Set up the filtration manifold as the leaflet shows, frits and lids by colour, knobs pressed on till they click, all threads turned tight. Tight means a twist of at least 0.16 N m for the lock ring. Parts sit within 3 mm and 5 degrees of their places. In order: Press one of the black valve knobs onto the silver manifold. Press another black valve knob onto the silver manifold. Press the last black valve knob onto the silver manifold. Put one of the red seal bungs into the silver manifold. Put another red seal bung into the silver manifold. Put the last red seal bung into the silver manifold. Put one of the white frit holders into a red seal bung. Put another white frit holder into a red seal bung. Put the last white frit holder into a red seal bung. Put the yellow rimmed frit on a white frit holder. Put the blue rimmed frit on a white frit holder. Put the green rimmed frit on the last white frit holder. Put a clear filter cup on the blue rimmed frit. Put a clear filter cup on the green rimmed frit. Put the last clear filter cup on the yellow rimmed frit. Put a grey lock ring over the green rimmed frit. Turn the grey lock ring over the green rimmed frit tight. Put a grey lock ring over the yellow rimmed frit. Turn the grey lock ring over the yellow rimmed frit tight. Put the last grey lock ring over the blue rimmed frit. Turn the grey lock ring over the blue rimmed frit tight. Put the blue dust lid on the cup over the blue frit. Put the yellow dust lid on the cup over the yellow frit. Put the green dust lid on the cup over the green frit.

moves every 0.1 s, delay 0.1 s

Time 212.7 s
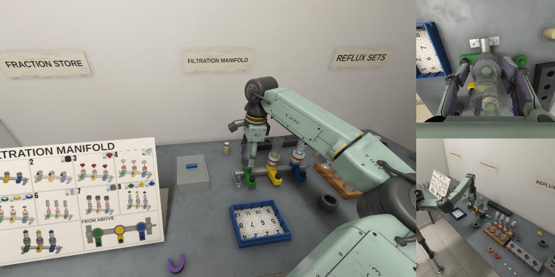C533 R538596364500600500488500599061e576557285

R500500499500446500500e500502502
R500501500500445500500e499498501
R500500501500449499500
R500499500500466499500
hold
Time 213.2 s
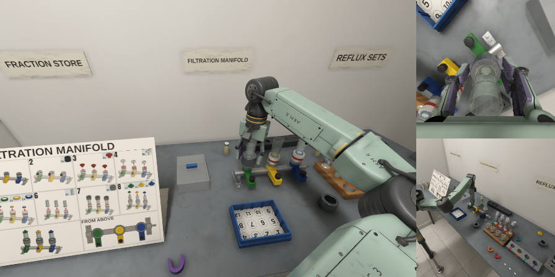C534 R538596364500600500412500547061e576557284

R500500500500498500500
hold
R500500500500500500477
hold
hold
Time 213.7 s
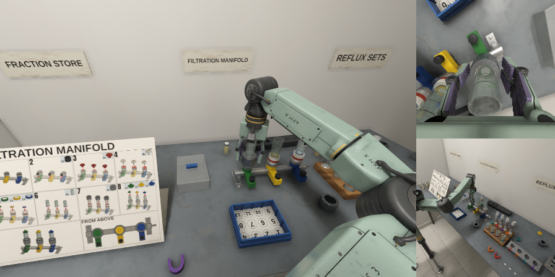C534 R538596364500600500407500536058e576558285

hold
hold
hold
hold
hold
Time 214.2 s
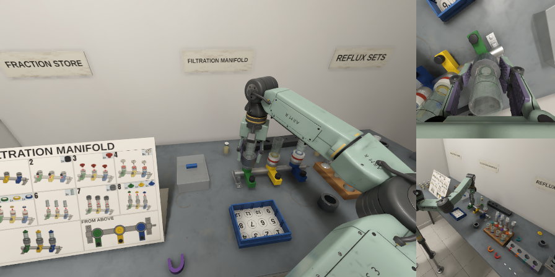C533 R538596364501600500407500536051e576558285

R499500500500512501500
R499500500500533501500
R499500500500548500500e497486495
R499500500500554500500
R500500500501556500500
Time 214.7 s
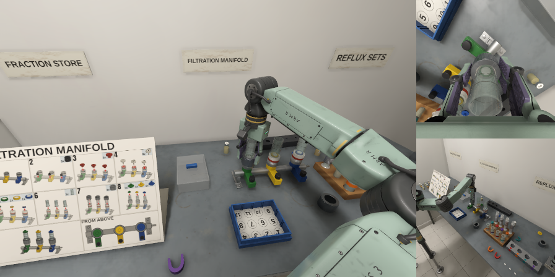C534 R538596364501600500434500575051e575554284

R500500500501555500500
R500500500501554500500
R500500500501555500500e499493496
R500500499501555500500e500497497
R500500499501555500500e501499497
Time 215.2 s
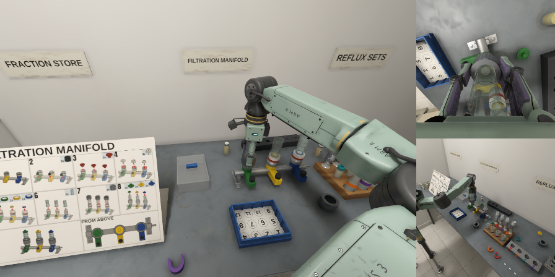C534 R538596364500600499527500596051e573548282

R500500499501554500500e502502498
R500500498501555500500
R500500498501555500500e502502499
R500500498500556499500
R499500498499556499500e499499501
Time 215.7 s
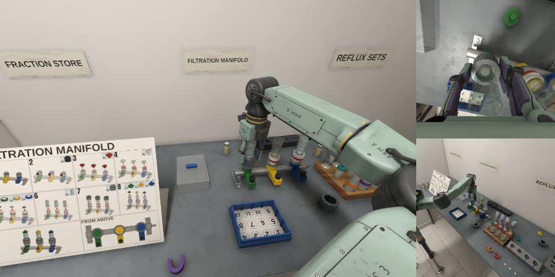C534 R538596364499600501595500531051e574548281

R499500498500554500500e500501500
R499500498499554500500
R499500498499554500500e501503501
R499500498499555500500
R498500498499555500500e501504501
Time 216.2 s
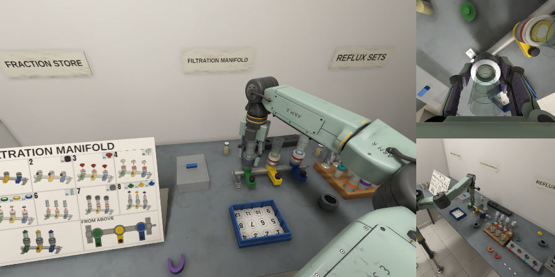C534 R538596364500600501579500439051e574547281

R498500498500555500500e500501500
R498500498500555501500e501502501
R498500498500555501500e501502501
R498500499500555501500
R498500499500554501500e497492497
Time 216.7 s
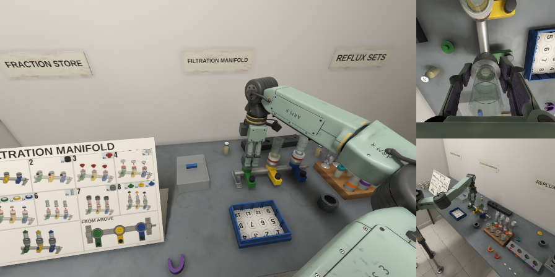C534 R538597364501600500492500400051e574548281

R498500499500554501500e500499499
R498500499500542501500
R498500500500522501500
hold
R498500500
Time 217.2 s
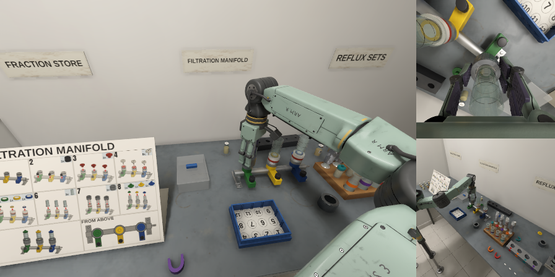C533 R538597364501600500431500428051e573546281

hold
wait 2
R498500500500499501510
hold
hold
R500500500500500500500
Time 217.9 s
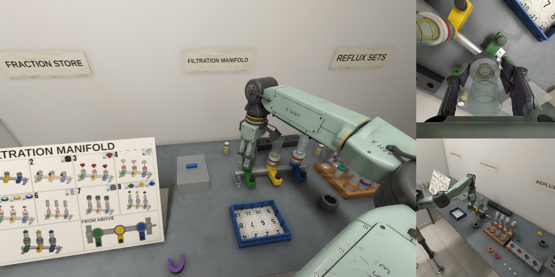C534 R538597364500600500431500427061e573546281

R500500500500489500500e503507501
R500500500500468500500
R500500500500451500500
R500500500500446500500
R500500500500446500500
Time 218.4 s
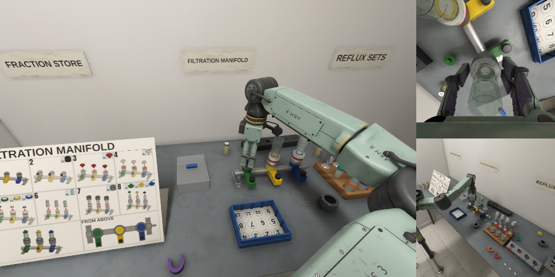C534 R538597364500600500474500404061e574550282

R500501500500445500500
R500500500500445500500
R500500500500446500500
R500500500500445500500e500502501
R500501500500446500500
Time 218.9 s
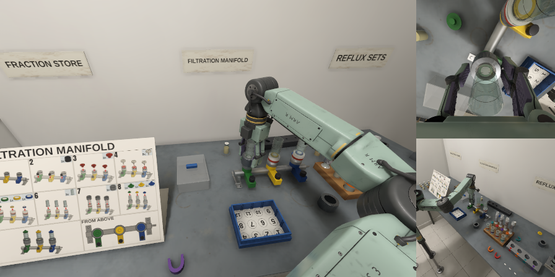C533 R538597364500600500565500424061e576557284

R500500500500445500500
R500500500500446500500e500497498
R500500500501446500500
R500499499501445500500e501501499
R500501500500445500500e500498499
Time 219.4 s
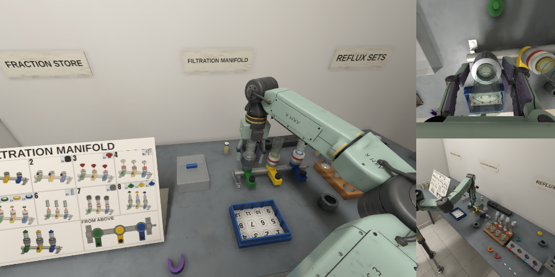C533 R538597364500600501599500512061e576557284

R501500501500445499500
R500499500500445499500e500503502
R500500500500444500500e499498500
R500500500500445500500
R500500500500445500500e500502501
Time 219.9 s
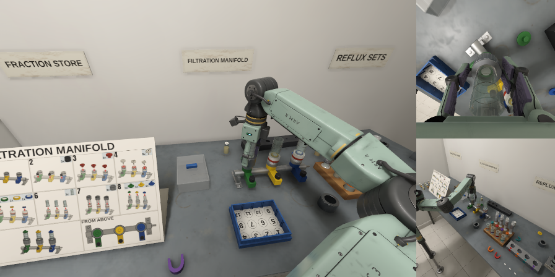C534 R538597364500600500545500589061e576557284

R500501500500445500500e500497498
R500500500500445499500
R500499499500444499500e500501501
R499500500499445500500e499498500
R501500500499445500500
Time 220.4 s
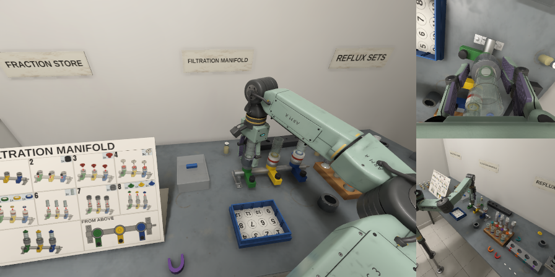C533 R538597364500600500450500587061e576557284

R501500500500446500500e501504501
R500501500500458500500e500500500
R500500500500477500500
hold
hold
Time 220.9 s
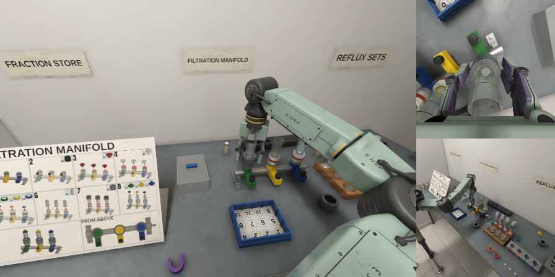C533 R538596364500600500406500535061e576557284

hold
R500500500500500500477
hold
hold
hold
hold
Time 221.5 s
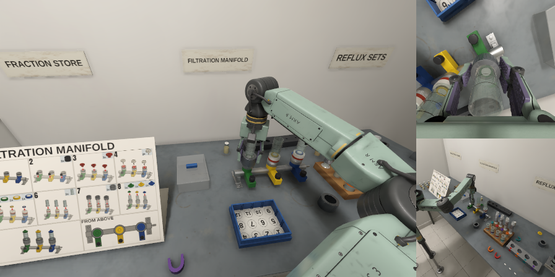C533 R538596363500600500407500535052e576557284

hold
hold
hold
R499500501500512500500
R499500501500533500500
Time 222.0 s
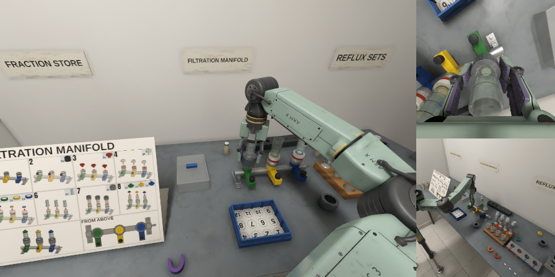C533 R538596363500600500407500535051e576557284

R499500500500549500500
R500500500500555500500
R500500500500554500500
R500500500500555500500
R500500500500555500500
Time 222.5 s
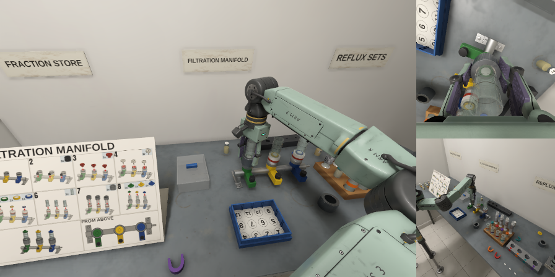C534 R538596364500600500459500591051e575552283

R500500500500556500500e499494497
R500500499500556500500
R500500499500555500500e501501499
R500500499500555500500e501502499
R500500498500555500500
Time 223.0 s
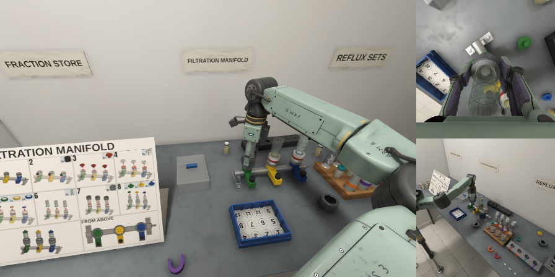C534 R538597364500600500553500585051e574548282

R500500498500554500500e501500499
R500500498500555500500
R500500498500556500500e502504501
R499500498500554500500e501502500
R499500498499554500500e500502501
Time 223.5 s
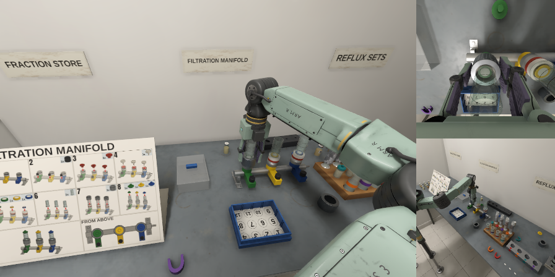C534 R538597364500600501600500502051e574548281

R499500498499556500500e500502501
R499500498499555500500
R498500498499555501500e500500500
R498500498500554501500e501501499
R498500498500554501500e501502500
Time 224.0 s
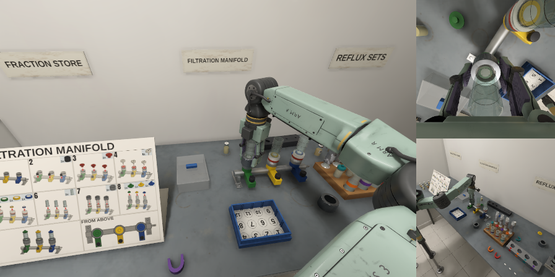C534 R538597364501600501557500418051e574547281

R498500498500554501500e501502501
R497500499500555501500
R497500499500556501500e499496498
R499500499500558501500e500500499
R499500499500546501500
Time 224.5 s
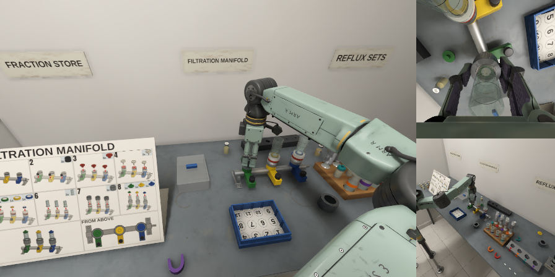C534 R538597364501600500467501406052e573547281

R499500499500526500500
hold
hold
hold
R498500499500501501510
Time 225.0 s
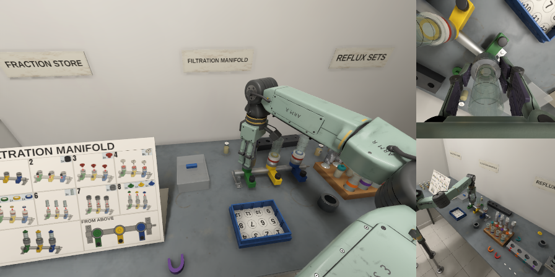C534 R538597364501600501432501427051e573546281

hold
hold
hold
R501494500
R501483500
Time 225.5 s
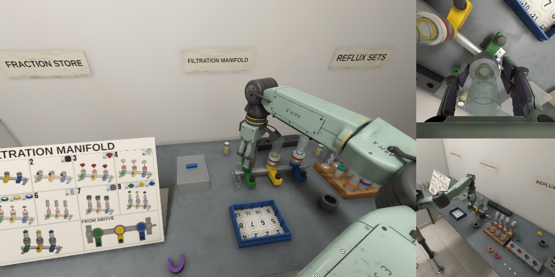C534 R538597364500600501431500427061e573546281

R500469500
R499458500e490485503
R500453500e489484504
R500454500499498500500e491492508
R502463495499495500511e496499506
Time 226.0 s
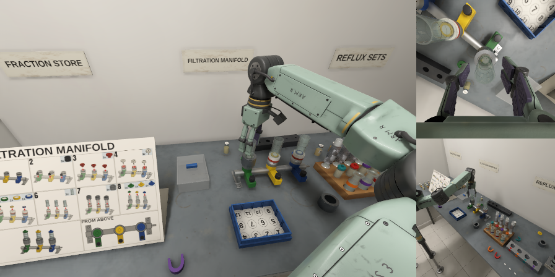C534 R538580364500600501431500427061e570540281

R505474488500492500500e502501497
R511486478500489499500e511506486
R517495468500485499500e518512477
R525506466500482500500
R533515470499481500500
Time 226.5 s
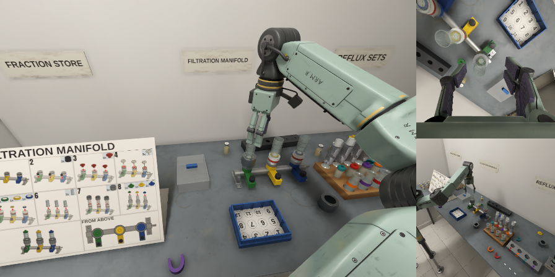C533 R542568355500600501444501417072e573542277

R539521476499480500500e518518469
R540525481499480500500e514512467
R542527484499480500500e511509469
R542526487500480500500e510512474
R542527489500480500500e507508476
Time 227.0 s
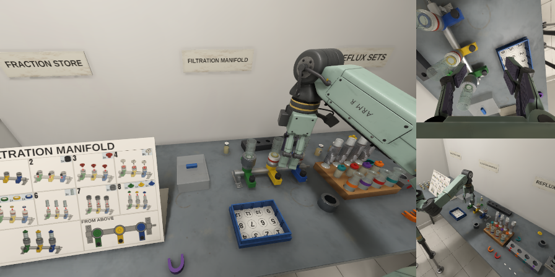C533 R561579343500600500476500403072e581550261

R542528489500480500500e506510478
R541528490500481499500e506513482
R541528491500481499500e504509484
R542527491500480499500e503507484
R542527490500480500500e505514488
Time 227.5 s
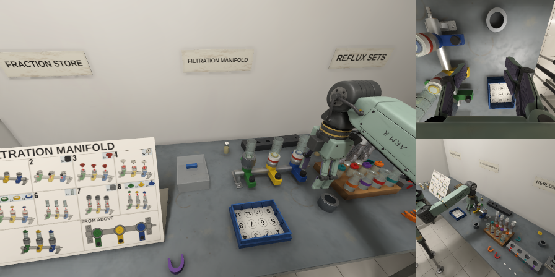C534 R583593338500600500512500401072e585555250

R538526491500483500500
R531521493500487500500
R523515495500492499500
R514509497
R507505498
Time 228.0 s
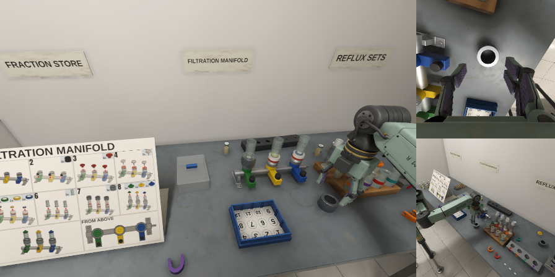C534 R601605333499600500538500407072e587563246

hold
hold
hold
R499508501
R499517501
R499525501
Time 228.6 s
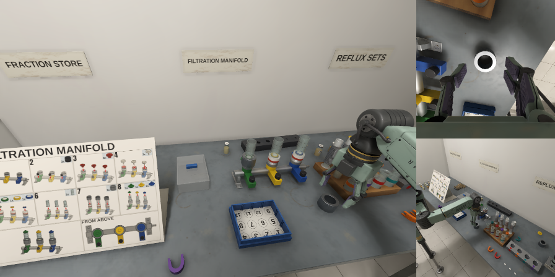C533 R603608333500600500538500407072e587564246

R500525501500500500489
R500521500
R500514500
hold
R500502500
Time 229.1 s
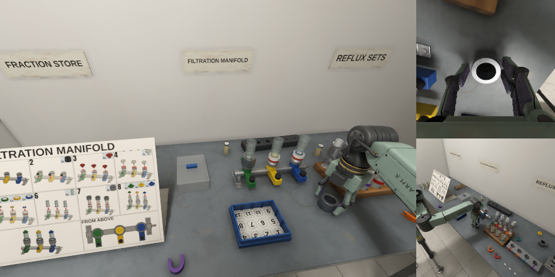C534 R602619333500600500538500408061e588569245

hold
R500500500500500500477
hold
hold
hold
hold
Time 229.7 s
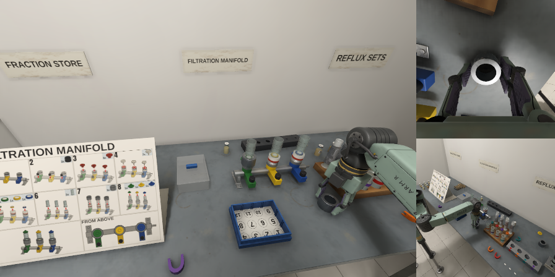C534 R602619333500600500538500408052e588569245

hold
hold
hold
hold
hold
R500490500500496500500
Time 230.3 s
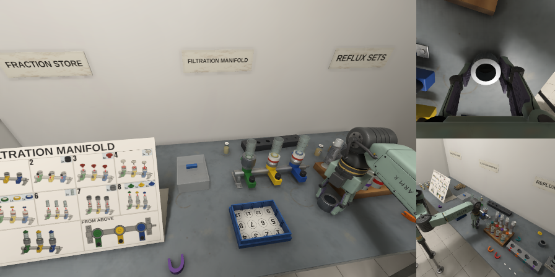C534 R602619333500600500538500407051e588569245

R499480501500492500500
R494474503500487500500
R489473505500483500500
R484474507500480500500
R482475508500480500500e494478506
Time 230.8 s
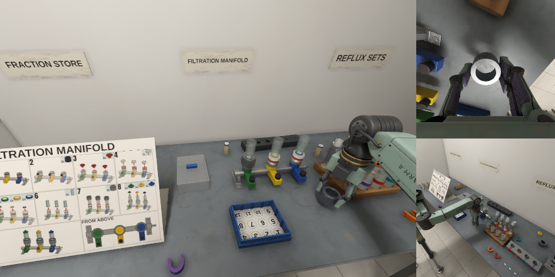C534 R600610334500600500553500415051e587565246

R481476508500480500500e494478507
R481477508500481500500e495484508
R481478508500481501500
R481478508500480501500
R480478509500480500500
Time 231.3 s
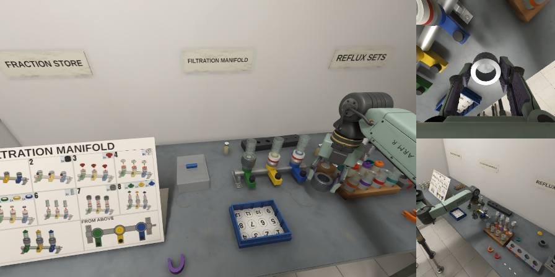C534 R591597338500600500579500439051e585556250

R480478509500480500500
R480478509500481500500
R481479509500481500500
R480479509500481500500
R480479510500480500500
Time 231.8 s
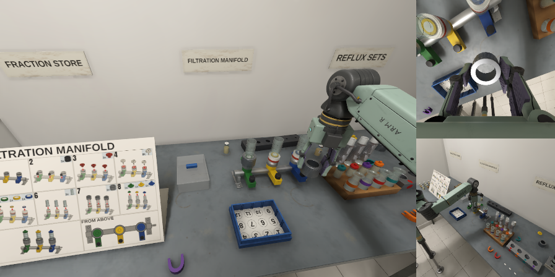C534 R580586343500600500596500470051e583552257

R480479511500480500500
R481479511500481500500
R481479512500481500500
R481479513500480500500
R482481515500481500500
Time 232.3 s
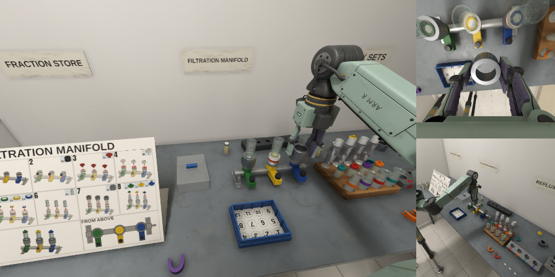C534 R570575349500600500600500506051e580548265

R484483518500481500500
R488487522500481500500
R492491526500481500500
R496497528500484500500
R499501526500487500500
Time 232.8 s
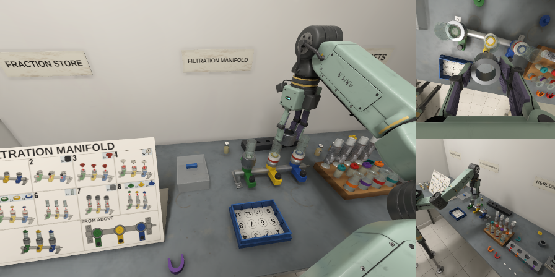C533 R563567359500600500592500539051e574545278

R500503518501493500500
R501504509
hold
R500501501
hold
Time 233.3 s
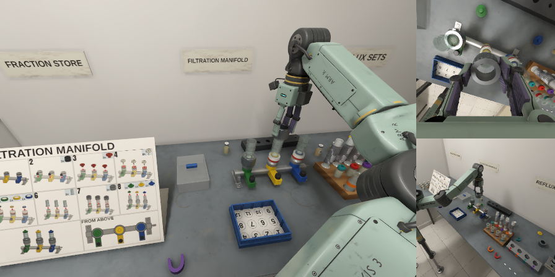C533 R563568367500600500586500550051e571546285

hold
hold
R501510500
R501521500
R501531500
R500533500
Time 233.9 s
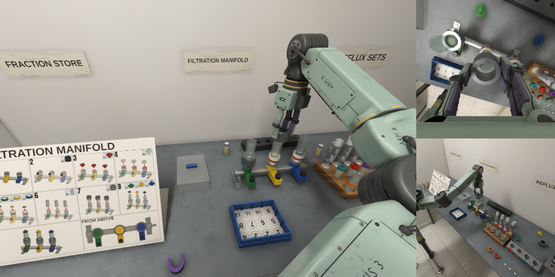C533 R563573367500600500587500550051e572548285

R500535500
R500535500e507506492
R500531500500499500500e505502492
R501525500
R500518500500500500500
